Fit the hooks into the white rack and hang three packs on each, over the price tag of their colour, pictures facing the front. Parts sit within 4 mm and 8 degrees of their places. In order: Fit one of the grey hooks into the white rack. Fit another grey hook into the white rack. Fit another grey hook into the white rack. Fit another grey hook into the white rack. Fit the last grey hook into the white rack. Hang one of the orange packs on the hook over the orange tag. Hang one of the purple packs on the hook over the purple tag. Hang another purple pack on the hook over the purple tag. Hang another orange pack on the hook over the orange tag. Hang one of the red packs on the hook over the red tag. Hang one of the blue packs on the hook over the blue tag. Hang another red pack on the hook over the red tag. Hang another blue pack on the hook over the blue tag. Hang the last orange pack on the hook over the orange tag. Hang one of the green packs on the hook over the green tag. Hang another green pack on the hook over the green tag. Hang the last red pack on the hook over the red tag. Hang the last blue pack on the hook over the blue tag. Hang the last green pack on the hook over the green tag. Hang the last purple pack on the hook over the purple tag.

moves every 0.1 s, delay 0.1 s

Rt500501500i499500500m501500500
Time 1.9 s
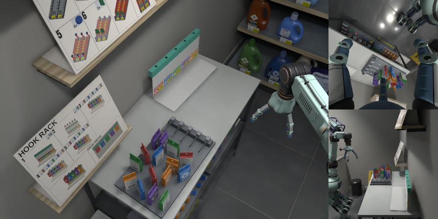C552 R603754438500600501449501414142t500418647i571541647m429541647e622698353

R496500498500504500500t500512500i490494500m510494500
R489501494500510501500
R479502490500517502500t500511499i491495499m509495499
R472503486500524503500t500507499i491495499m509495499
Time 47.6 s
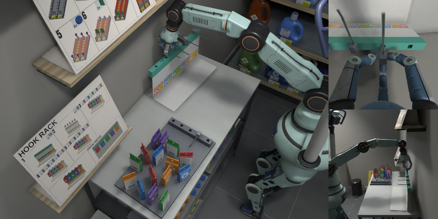C552 R499772561482597514408488462016t500482646i514508646m488507644e587713512

R502503497501499498500
R501504498
R499505500
R497505502
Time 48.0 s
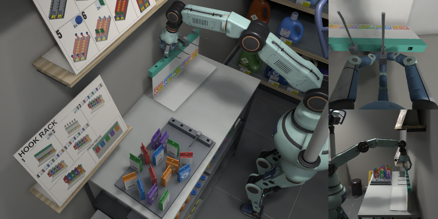C552 R499774560483597515408490461016t500482646i514508646m488507644e587714511

R497504502
R499505501
R500505500
hold
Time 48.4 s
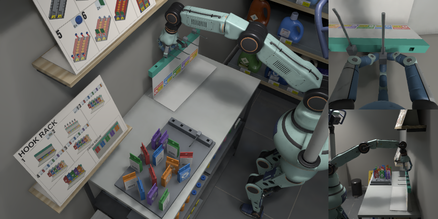C552 R498776561483598514408490461016t500482646i514508646m488507644e586715512

hold
hold
R500508500
R501514500
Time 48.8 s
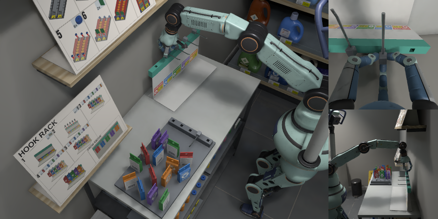C552 R498778561483598514408490461016t500482646i514508646m488507644e586715512

R500514500501500501500
R500510500t500507497m503497498
hold
R500502500
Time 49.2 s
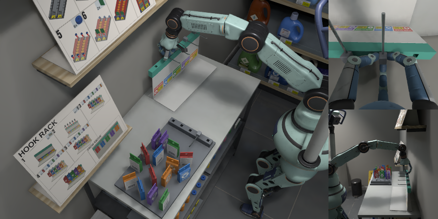C552 R499782561482597515408489461016t500482646i514508646m488506644e587714512

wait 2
Rt500504498i497496498m502498499
Rt500501500i499500500m501500500
Rt500498500i502501500m498501500
Rt500496500i504502500m496502500
Rt500495500m496502500
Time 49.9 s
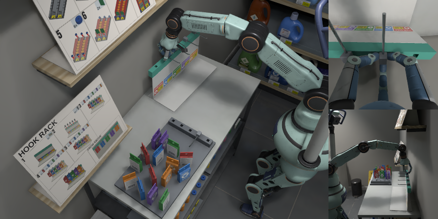C552 R499782561482597515409489461019t500481646i515509646m486507644e587714511

hold
Ri503501501
Rt500497501
R500495500t500497501i503501501
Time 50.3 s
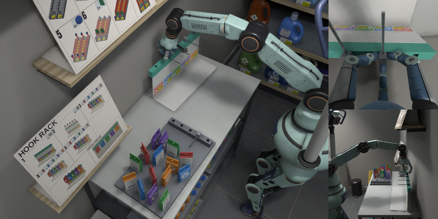C552 R498782561482597515408489461024t500479645i517510645m483509645e587714511

R500484500t500497501
R503475493500503500500t500497501i505503501m496503501
R509474481500508500500m495503501
R515481467501515501500t500498500m495504501
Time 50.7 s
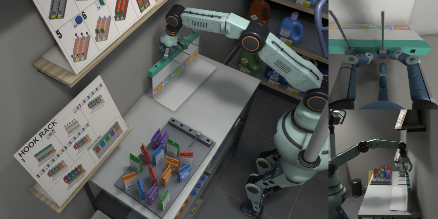C552 R499775559483597516407489464031t500475646i521512646m481510645e589709509

R520491454501521501500m496502501
R523502446501524501500t500499500m498502501
R524510445501525500500
R524515446501525500500
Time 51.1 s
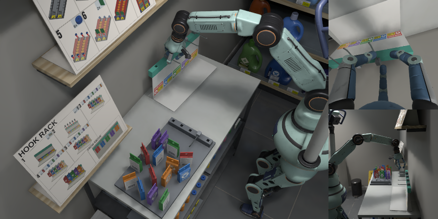C552 R508772538486596522401487494037t500474646i523513647m477513646e598692495

R523519447501525500500
R522522448501526500500
R521524449501526500500
R521526449501526500500
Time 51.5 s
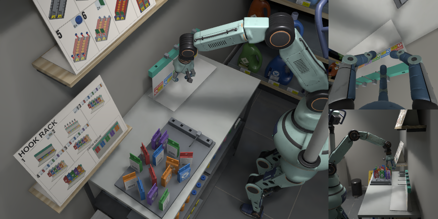C552 R518781515495596528406486531037t500473646i523513647m477514646e601687485

R522527450501525500500
R522527450502525500500
R521526451501525499500
R521527450501525499500
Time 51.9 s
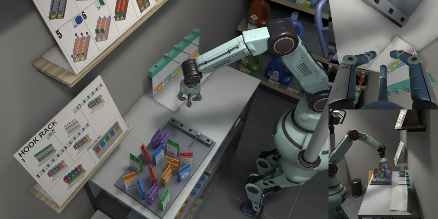C552 R528793493506595531424484563037t500473646i523513647m477514646e598689476

R521528450501525499500
R519529455501523499500
R515530464501518499500
R510530476500512500500
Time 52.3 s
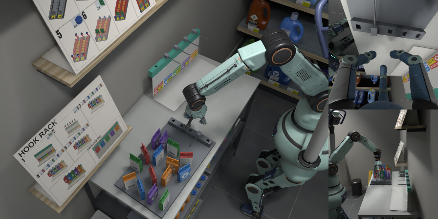C552 R536805473517594529450483585037t500473646i523513647m477514646e593694467

R505526489500506500500
R502518498
R500508500
hold
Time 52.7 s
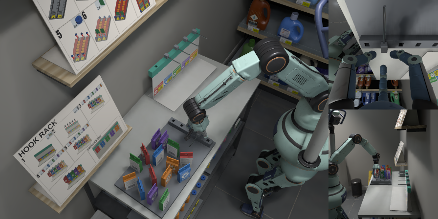C552 R538815469520594528457483589037t500473646i523513647m477514646e590698465

hold
R498508500
R496515500499499500500
R497517500
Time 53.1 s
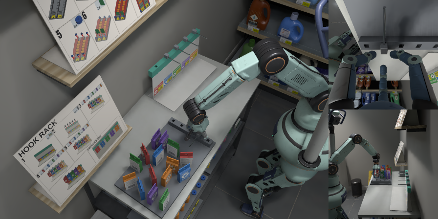C552 R538817468520594528457483589037t500473646i523513647m477514646e588700465

R499515500t500506500i495498500m505497500
R500508501t500510500m508495500
Rt500505500i495497500m504497500
R500500500t500505500i495497500m504497500
